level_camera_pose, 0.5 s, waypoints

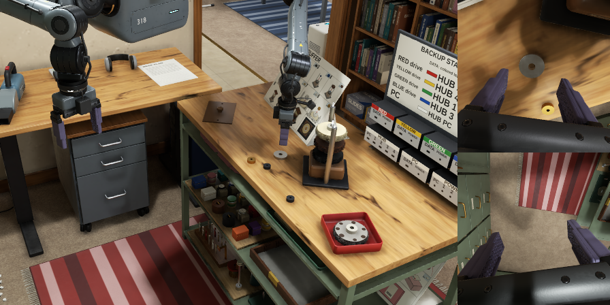R -353 705 1162, 0 100 0, 67 0 74, 94. L 236 1008 1692, 0 100 0, -12 0 -99, 72. Base. Camera 1099, 2 54 84, 100 -3 0
R412676541500600500567500574094 L559752673500600500488500401072 B500500500

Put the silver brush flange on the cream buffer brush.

L558771674500600500488500401072
